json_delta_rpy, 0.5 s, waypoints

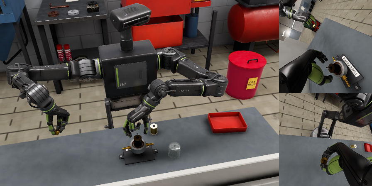R 343 -380 172, 31 -16 -94, -73 59 -34, 17, tips 15 30 124, 24 62 125, 7 62 125, -10 43 56, -22 42 51. L 412 -39 142, 30 -2 -95, 7 100 0, 52, tips 15 -13 124, 24 -80 125, 6 -80 125, -10 -40 66, -22 -39 60. Base. Camera 1215 -176 967, -79 15 -60, 21 98 -4

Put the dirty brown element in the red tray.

{"right": {"position": {"x": 0.2, "y": -0.2, "z": 0.0}, "grip": 0.02, "thumb": {"thumb_x": 1.0, "thumb_y": 18.0, "thumb_z": -5.9}, "index": {"index_x": -1.7, "index_y": -10.8, "index_z": -4.0}, "middle": {"middle_x": -0.4, "middle_y": -8.6, "middle_z": -3.5}, "ring": {"ring_x": -0.1, "ring_y": 0.2, "ring_z": -0.4}, "little": {"little_x": 0.5, "little_y": -0.5, "little_z": 0.7}}, "left": {"position": {"x": 0.0, "y": -0.7, "z": -9.9}, "grip": 0.48, "thumb": {"thumb_x": 0.0, "thumb_y": -5.0, "thumb_z": 0.0}, "index": {"index_x": 0.0, "index_y": 5.0, "index_z": 0.0}, "middle": {"middle_x": 0.0, "middle_y": 5.0, "middle_z": 0.0}, "ring": {"ring_x": -0.1, "ring_y": 0.7, "ring_z": -0.5}, "little": {"little_x": 0.2, "little_y": 0.0, "little_z": 0.0}}}
